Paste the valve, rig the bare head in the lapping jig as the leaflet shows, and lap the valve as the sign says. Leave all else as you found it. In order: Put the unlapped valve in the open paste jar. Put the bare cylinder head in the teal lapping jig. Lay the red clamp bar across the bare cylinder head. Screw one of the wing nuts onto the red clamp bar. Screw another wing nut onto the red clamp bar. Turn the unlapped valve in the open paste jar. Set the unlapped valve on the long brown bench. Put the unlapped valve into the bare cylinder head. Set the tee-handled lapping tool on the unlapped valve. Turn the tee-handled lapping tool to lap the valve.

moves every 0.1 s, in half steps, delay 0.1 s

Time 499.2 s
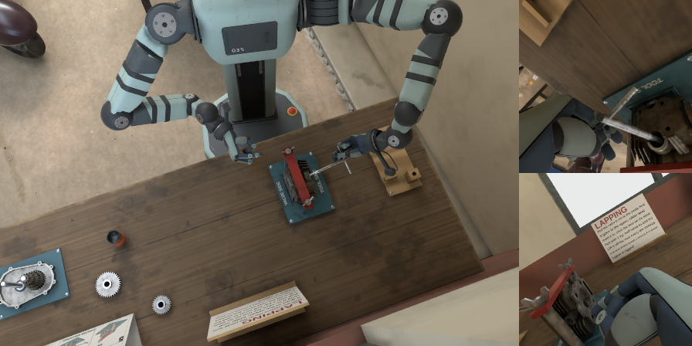C572 R492806362597516484483500401000t517537567i515540604m505537562r492534555e392784387 L546799356409528470484409463000t512448597i519463603m504474596r491463547e604721418

L519522510390534461500e538530579
L520522505391532461500e541560583
L521520501392532463500
L522518497394530464500
L521516493396530464500
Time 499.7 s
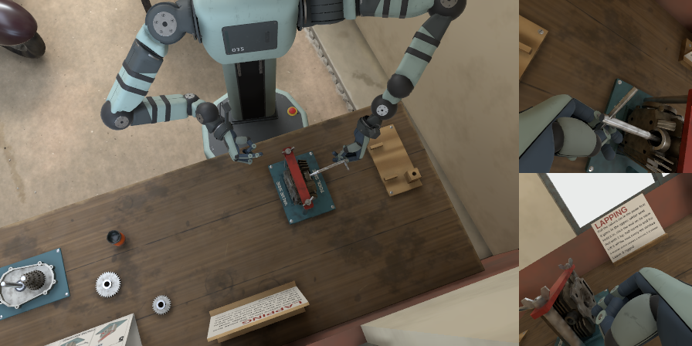C572 R492806362597517484483500401000t517537567i515540604m505537562r492534555e392784387 L548803356409529471460424551000t512448597i519463603m504474596r491463547e611731434

L522512488401526465500
L521508486407524467500
L521504486410524469500
L521496486402528469500
L518490489404528470500
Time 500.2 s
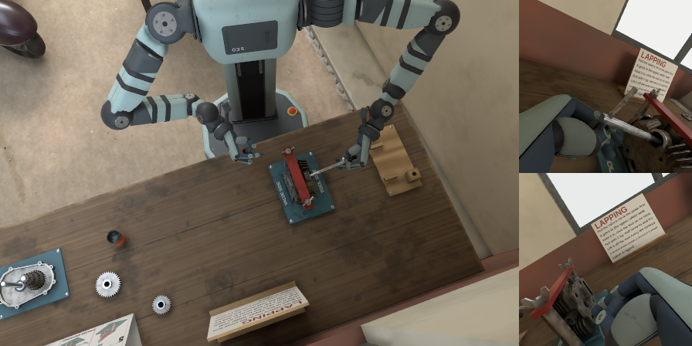C572 R492806362597517483483500401000t517537567i515540604m505537562r492534555e392784387 L550805352409530470472510595000t512448597i519463603m504474596r491463547e611746427

L513488501467508492500
L509488510539484515500
L506488517579470530500
L505490519588468532500
L505492513588470532500e509474572
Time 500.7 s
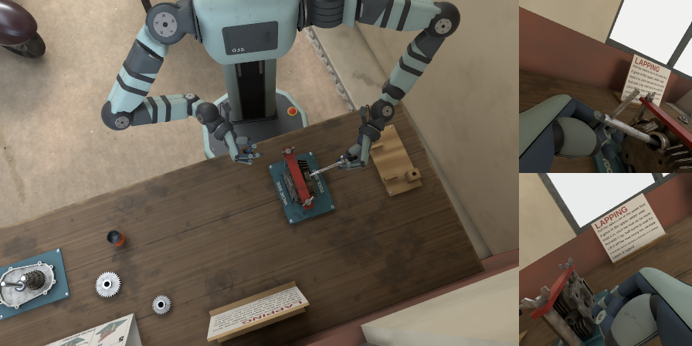C572 R492806362597517483483500401000t517537567i515540604m505537562r492534555e392784387 L549804353410530469465491593000t512449597i519463603m504474596r491463546e612744431

L504492509593470533500e501466531
L504490507596468532500e491432480
L506488507601466533500e478406446
L507488504603464534500
L509488502607462533500
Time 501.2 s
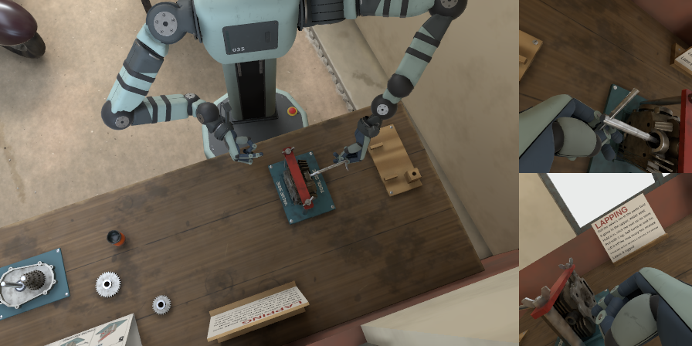C572 R492806362597517483483500401000t517537567i515540604m505537562r492534555e392784387 L548802355409529471461418541000t512449597i519463603m504474596r491463546e611730433

L510486500611462534500
L510486498611462534500
L511488495614462536500
L513492495614462536500
L515494492614462536500
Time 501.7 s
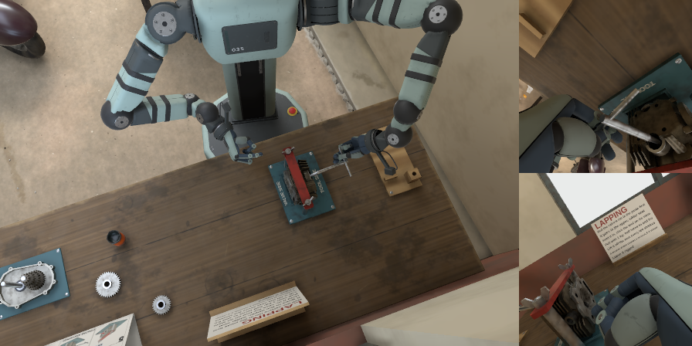C572 R492806362597517483483500401000t517537567i515540604m505537562r492534555e392784387 L547798354409529471496423436000t512449597i519464603m504474596r491463547e600721410

L515496492614460536500
L513496495612462536500
L514498499582472525500
L513500503540486513500
hold
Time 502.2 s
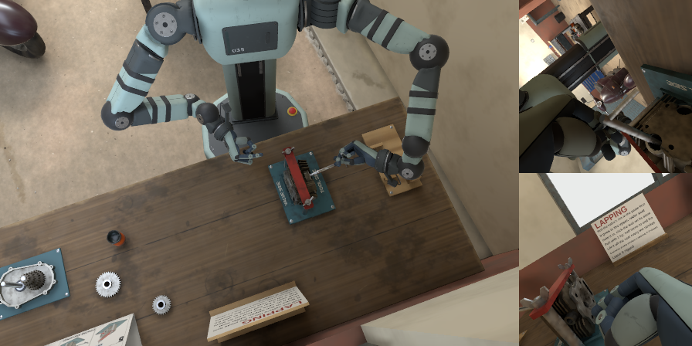C572 R492806362597517483483500401000t517537567i515540604m505537562r492534555e392784387 L547797351409529471528491404000t512448597i519463603m504474596r491463547e598738401

hold
L508498517457512484500
L506498523414526470500
L507502527392532463500
L511510526390534461500
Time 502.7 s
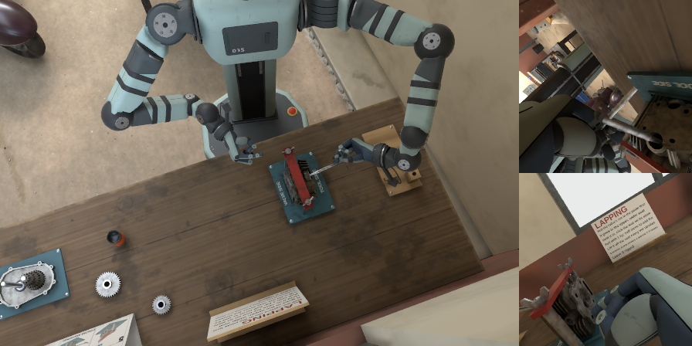C572 R492806362597517483483500401000t517537567i515540604m505537562r492534555e392784387 L546797353409529470514453413000t512448597i519463603m504474596r491463547e599730404

L514514523388536462500e521450569
L515518519390536461500e528478573
L518522514389534459500
L519522510389532459500
L520520505390532461500
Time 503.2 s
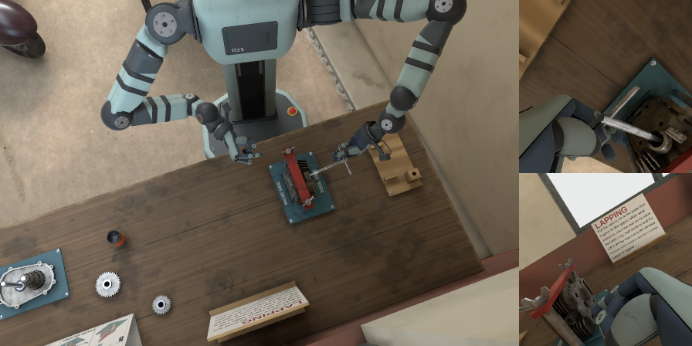C572 R492806362597517484483500401000t517537567i515540604m505537562r492534555e392784387 L546801356409529470471404495000t512448597i519463603m504474596r491463547e605719421

L521520501394532462500
L521518495396530464500
L521516493401530465500
L522512490404526468500
L522508488408524469500
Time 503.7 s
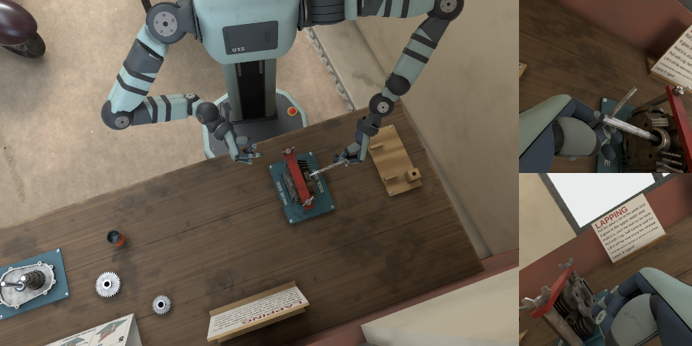C572 R492806363597517483483500401000t517537567i515540604m505537562r492534555e392784387 L548804355409529471460452578000t512448597i519463603m504474596r491463546e613738437

L521504486410524469500
L521496486404528468500
L518490489404528470500
L512488499463508491500
L509488510536484514500
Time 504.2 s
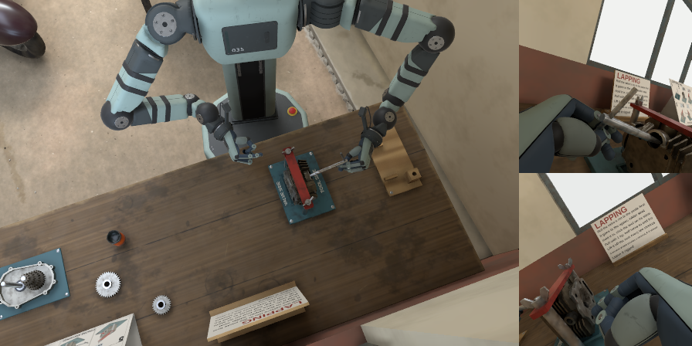C572 R492806362597517483483500401000t517537567i515540604m505537562r492534555e392784387 L550805351410530470480531593000t512448597i519463603m504474596r491463546e610749423

L506488517577472528500
Re500498498 L505490519586470530500e518464588
L505492513586470532500
L504490509591468533500
L506490507597468534500
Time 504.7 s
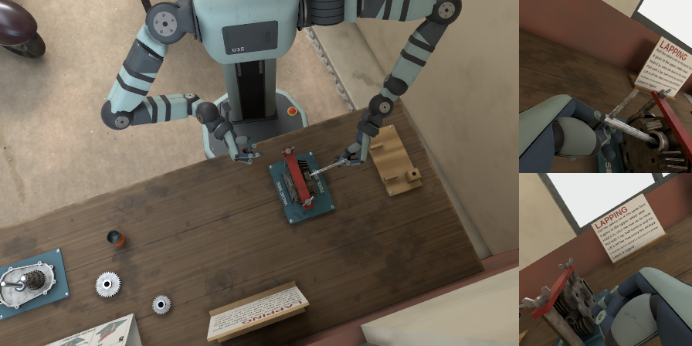C572 R492806363597517483483500401000t517537567i515540604m505537562r492534555e392784387 L549804354409529470460461583000t512449597i519463603m504474596r491463546e613741437

L506488507603466532500
L507488504605464534500
L509486502607462533500
L510486500610462535500
L512488497612462536500
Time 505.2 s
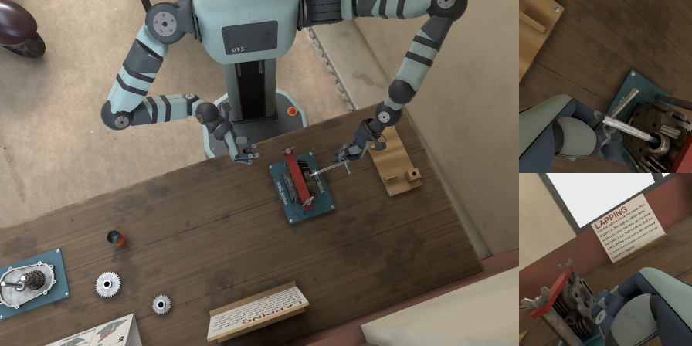C572 R492806362597517483483500401000t517537567i515540604m505537562r492534555e392784387 L547801355409529471468405505000t512448597i519463603m504474596r491463546e607722426

L511490495614462536500
L513492495614462536500
L515494492614462536500
L515494492614462536500t507478482
L513494495614462536500
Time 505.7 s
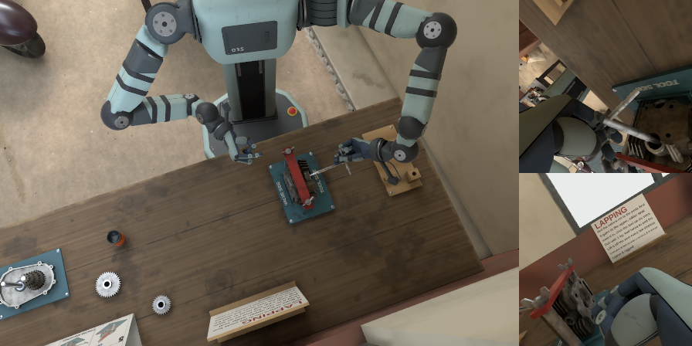C572 R492806362597517483483500401000t517537567i515540604m505537562r492534555e392784387 L547797352409529471513453413000t512448597i519463603m504474596r491463547e598728404

L511496503560478518500
L508498517473506490500
L504500526412526470500
L507506529392532463500
L512512524390534461500e518442566
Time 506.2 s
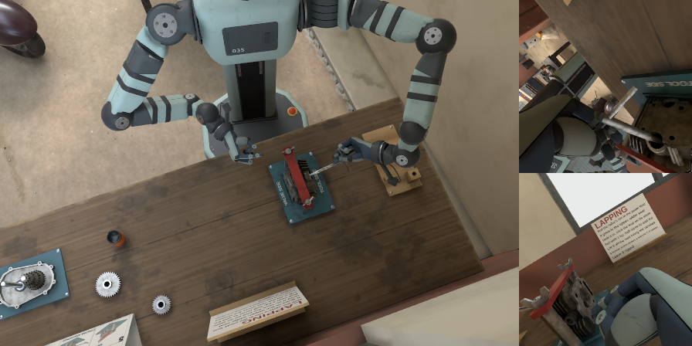C572 R492806362597517483483500401000t517537567i515540604m505537562r492534555e392784387 L546797354409529470508442419000t513448597i519463603m504474596r491463547e599727406

L515518521390534461500
L518520516390536461500
L519522512389534459500
L520522507390532461500
L521520503392532463500
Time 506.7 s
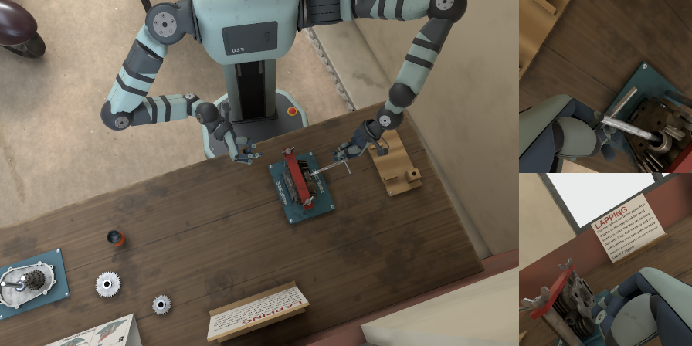C572 R492806362597516484483500401000t517537567i515540604m505537562r492534555e392784387 L547801356409529470468406507000t513448597i519463603m504474596r491463547e606720423

L522520497394532462500
L523516492396530464500
L522512490399528467500t506479483i495516490
L522508488406524468500
L522506488412522470500
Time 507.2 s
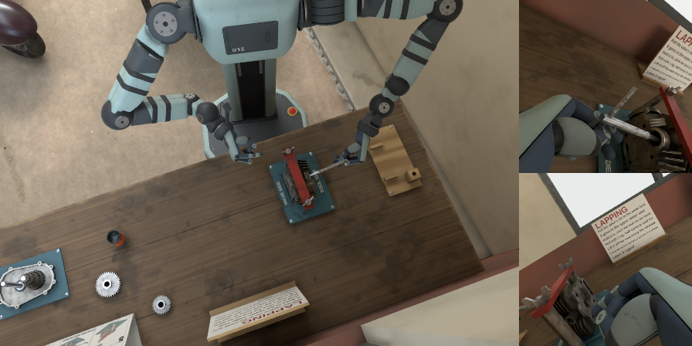C572 R492806362597517483483500401000t517537567i515540604m505537562r492534555e392784387 L549805354409529471462470588000t512448597i518463603m504474596r491463546e613741436

L521500486408524469500
L519492487399528467500
L517490492415524474500
L515492501454512489500
hold
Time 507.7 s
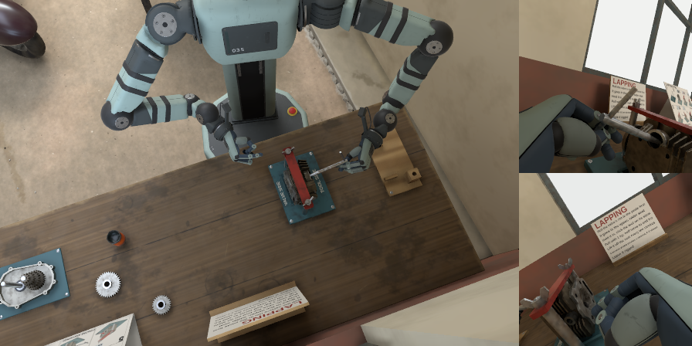C572 R492806362597517483483500401000t517537567i515540604m505537562r492534555e392784387 L550805350410530470482538591000t512448597i518463603m504474596r491463546e609751421

L512494505
hold
L512494505518492508500
L509492510552482520500
L506492515579472528500
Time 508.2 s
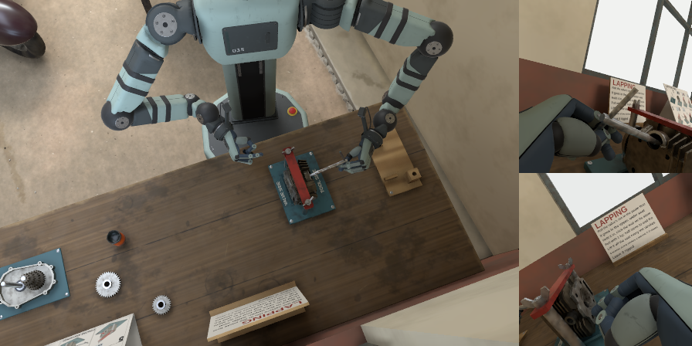C572 R492806362597517483483500401000t517537567i515540604m505537562r492534555e392784387 L550805351410530469478531593000t512448597i518463603m504474596r491463547e609751421

L504492517588470530500
L504492516586472530500
L505492511588470532500e504470550
L504490509595468534500
L504488507601466535500
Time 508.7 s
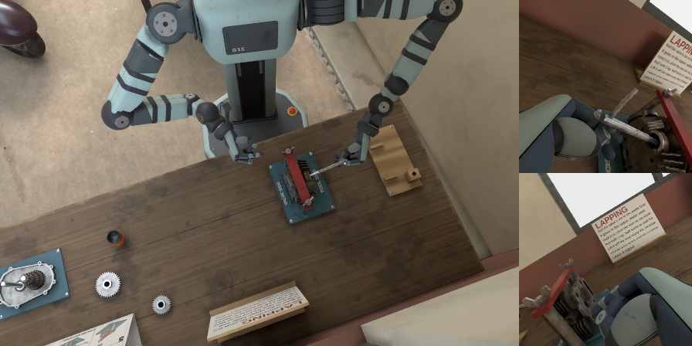C572 R492806363597517483483500401000t517537567i515540604m505537562r492534555e392784387 L548803354409530470459452577000t512448597i518463603m504474596r491463546e613740438

L507488504603464534500
L509488502607464533500
L508486500610462535500
L510486498611462534500
L512488497612462536500
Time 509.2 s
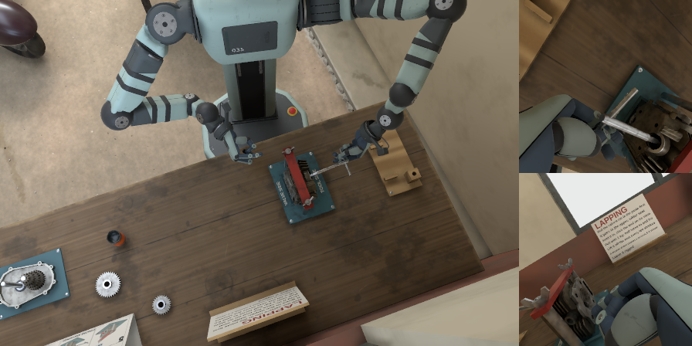C572 R492806362597517483483500401000t517537567i515540604m505537562r492534555e392784387 L547800355409529470472404492000t512448597i518463603m504474596r491463546e605720423

L513490495614462536500
L515494494614462536500t507479483
L515496492614462536500
L515494492614462536500
L514494499587470528500
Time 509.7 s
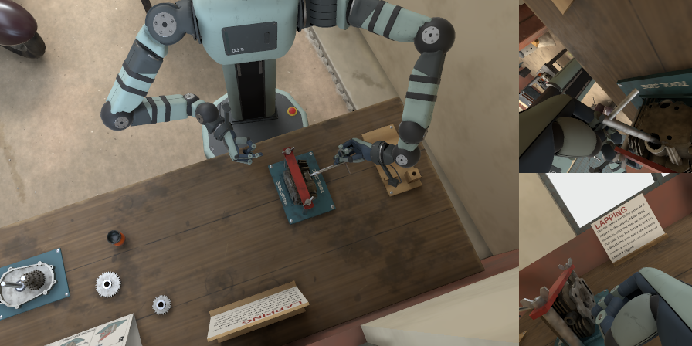C572 R492806362597517483483500401000t517537567i515540604m505537562r492534555e392784387 L547797352409529471514454412000t512448597i518464603m504474596r491463547e598726405

L509496512509494502500
L506498523433518477500
L505504530396532464500
L509510527390534461500
L514516521390534461500e521454567
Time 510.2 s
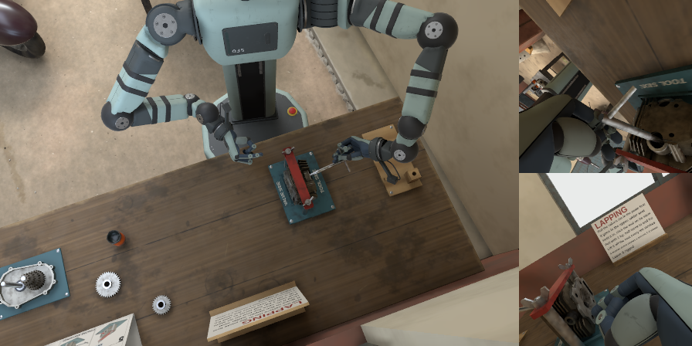C572 R492806362597516483483500401000t517537567i515540604m505537562r492534555e392784387 L546797354409529470503432426000t512448597i518464603m504474596r491463547e600724408

L516520517390534461500e530482573
L518522514390534461500
L519522510390534461500
L521522503391532461500
L522520499394532462500
